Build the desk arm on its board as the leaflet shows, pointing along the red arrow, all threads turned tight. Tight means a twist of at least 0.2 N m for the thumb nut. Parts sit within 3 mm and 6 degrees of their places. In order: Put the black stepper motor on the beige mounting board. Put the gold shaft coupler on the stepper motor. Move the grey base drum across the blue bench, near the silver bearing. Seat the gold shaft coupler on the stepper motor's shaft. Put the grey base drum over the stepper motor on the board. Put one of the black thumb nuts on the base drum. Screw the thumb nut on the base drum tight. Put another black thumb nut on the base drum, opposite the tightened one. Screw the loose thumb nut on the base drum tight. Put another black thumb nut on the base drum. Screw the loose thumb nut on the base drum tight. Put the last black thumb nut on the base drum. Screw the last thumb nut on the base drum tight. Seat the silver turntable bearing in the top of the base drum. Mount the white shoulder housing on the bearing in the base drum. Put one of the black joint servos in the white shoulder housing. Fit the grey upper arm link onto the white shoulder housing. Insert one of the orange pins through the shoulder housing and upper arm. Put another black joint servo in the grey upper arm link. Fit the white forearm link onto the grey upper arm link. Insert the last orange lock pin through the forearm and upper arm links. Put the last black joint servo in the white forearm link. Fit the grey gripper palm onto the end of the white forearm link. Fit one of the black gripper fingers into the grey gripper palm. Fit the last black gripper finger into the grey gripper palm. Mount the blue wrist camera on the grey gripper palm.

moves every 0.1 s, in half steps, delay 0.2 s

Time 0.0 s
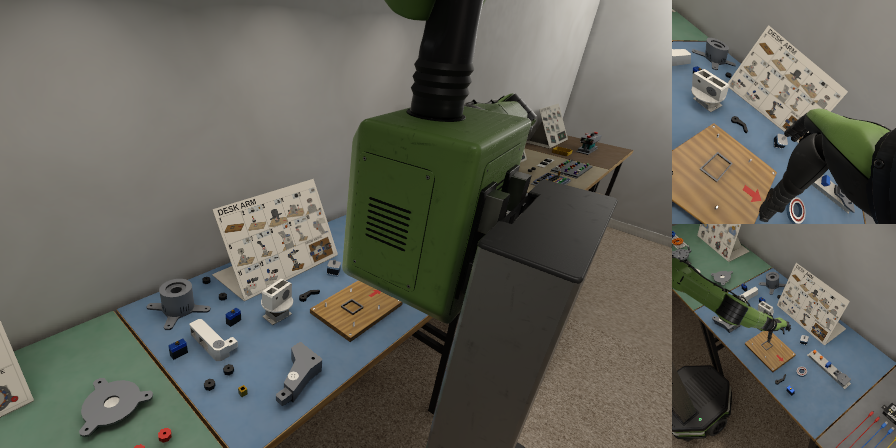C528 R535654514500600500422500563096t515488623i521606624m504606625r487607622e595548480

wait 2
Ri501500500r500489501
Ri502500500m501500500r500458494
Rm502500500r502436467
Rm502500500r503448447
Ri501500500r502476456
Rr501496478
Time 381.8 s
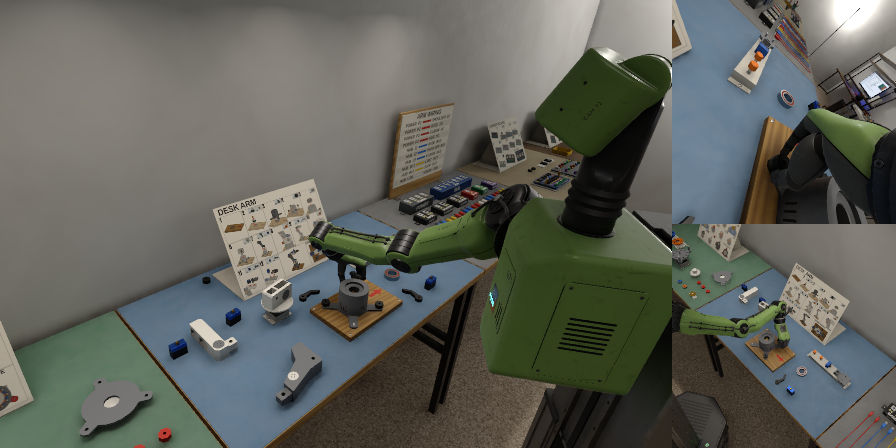C528 R520696520509598482588501548015t516525625i515565626m507544573r490541565e548631469

Rt484507500i515493500
Rt490509500i509492499
Rt500510499i501490498
Rt508513499i494488497
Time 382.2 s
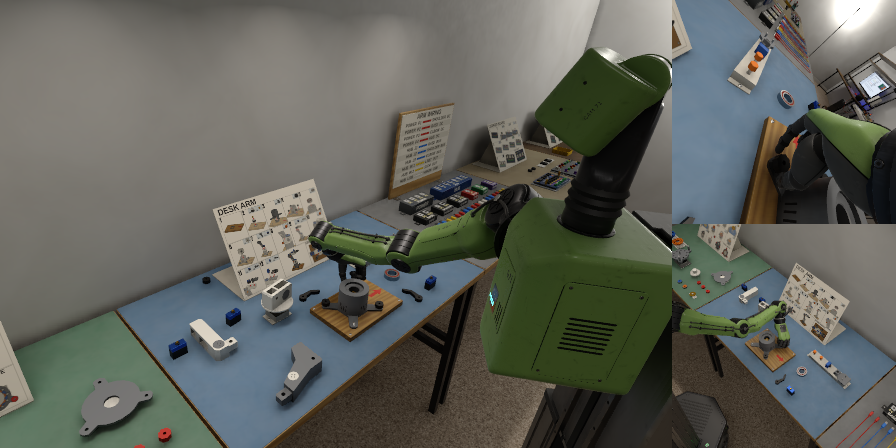C528 R520696520509598482588501548013t503526625i528564626m507544573r490541565e548631469

Rt511513498i493488496
Rt511508500i494491498
Rt511508499i494491497
Rt512508498i494491496
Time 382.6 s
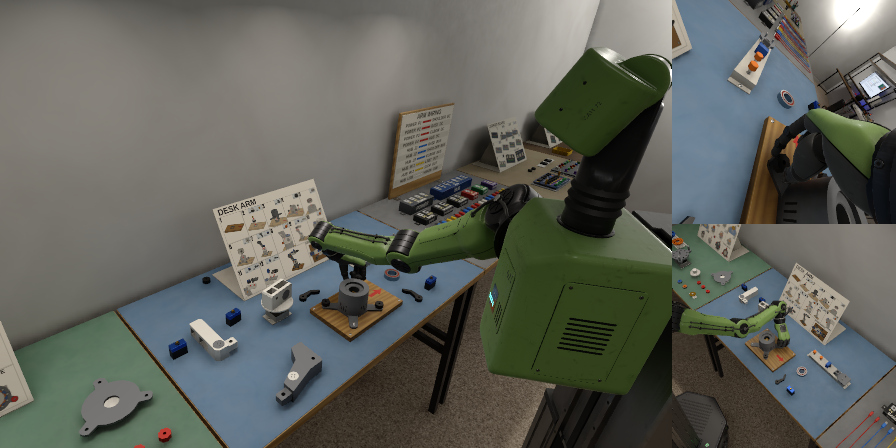C528 R520696520509598482588501548002t501533625i529557625m507544573r490541565e548631469

Rt512509498i493491496
Rt513510497i493491495
Rt513511497i493491496
Rt513512497i494490496
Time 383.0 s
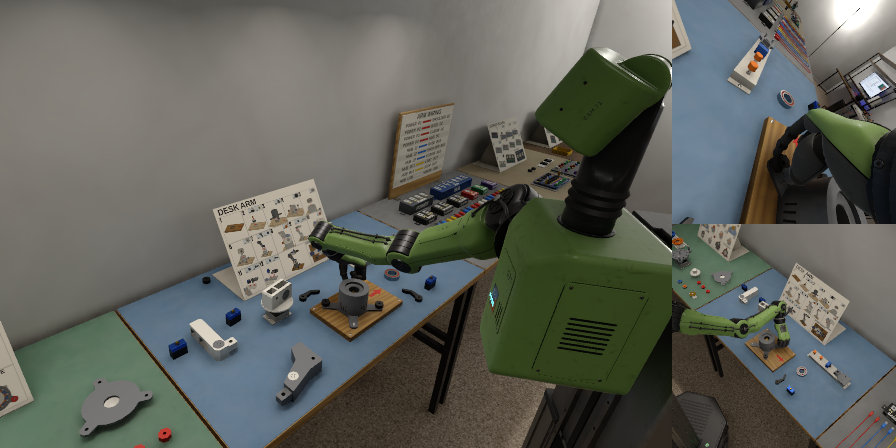C528 R520696520509598482588500548006t504530625i526559626m507544573r490541565e548631469

Rt512513496
Rt510514496
Rt505498500i498502500
Rt504495500i499504500
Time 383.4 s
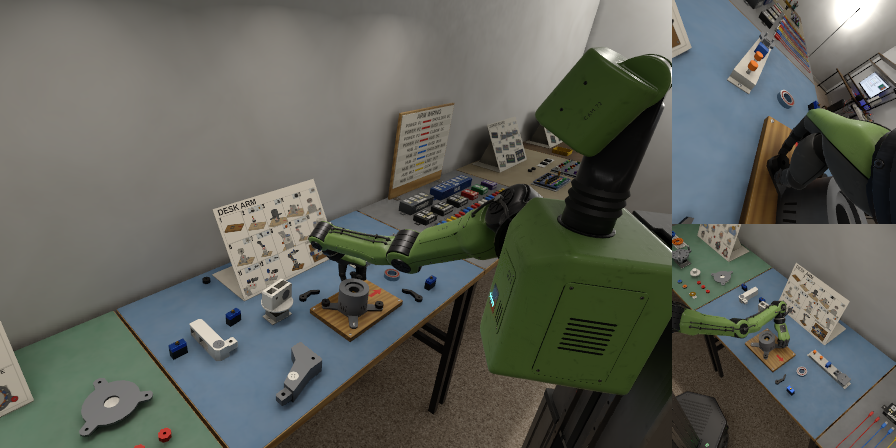C528 R520696520509598482588501548011t511528625i517563626m507544573r490541565e548631469

Rt502495500i499504499
Rt496497500i505502500
Rt487502500i511499500
Rt484506500i515494500
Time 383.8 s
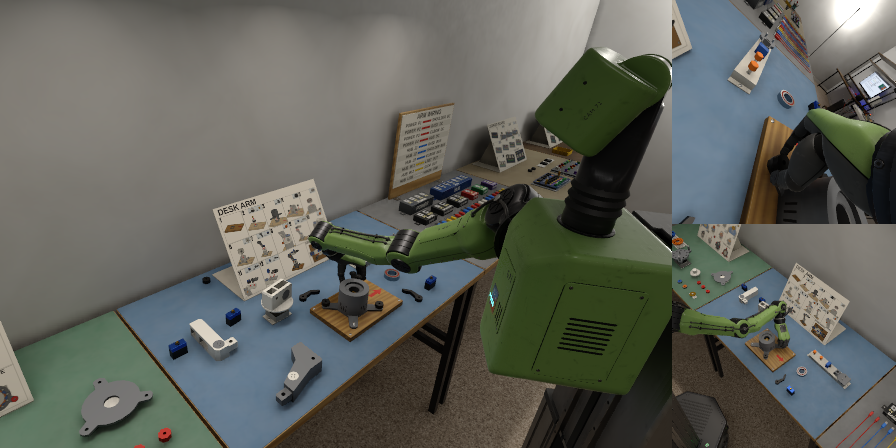C528 R520696520509598482588501548016t516524625i515566626m507544573r490541565e548631469

Rt487509500i512492500
Rt496510500i504491499
Rt505512500i497489498
Rt510513499i493487496
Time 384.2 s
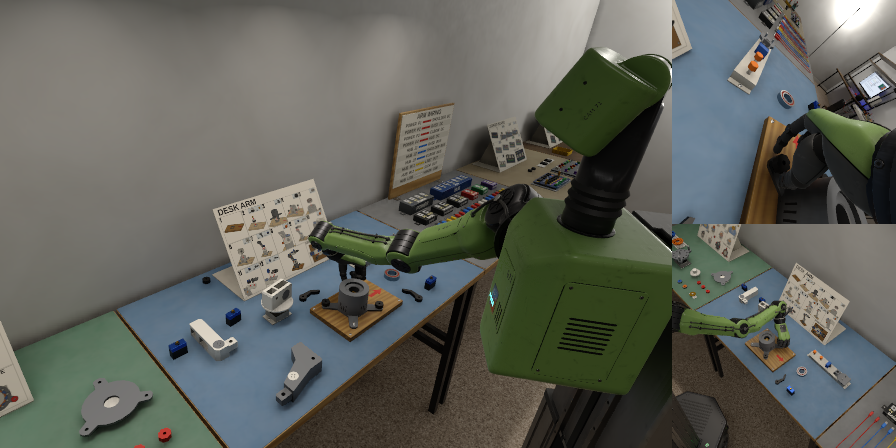C528 R520696520509598482588501548011t501527625i530562626m507544573r490541565e548631469

Rt512509499i494491497
Ri494492497
Rt511508499i493492497
Rt511509498i493492496
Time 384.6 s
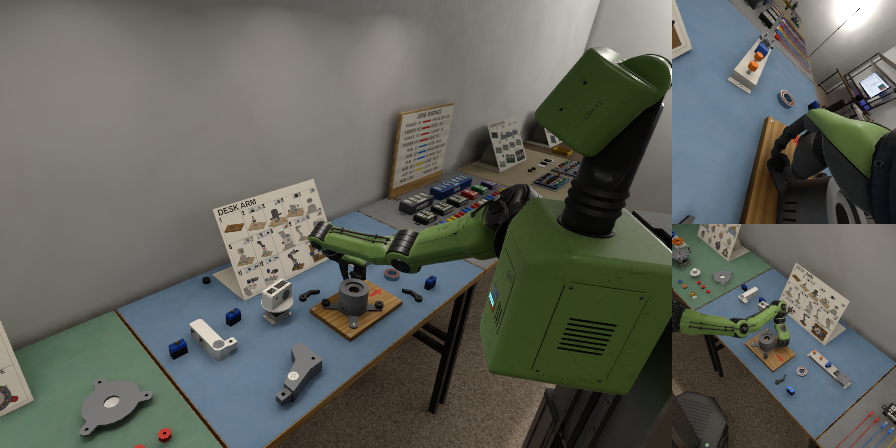C528 R520696520509598482588501548002t502533625i529556625m507544573r490541565e548631469

Rt512510497
Rt512511497i494491496
Rt511511496i494490496
Rt511512496
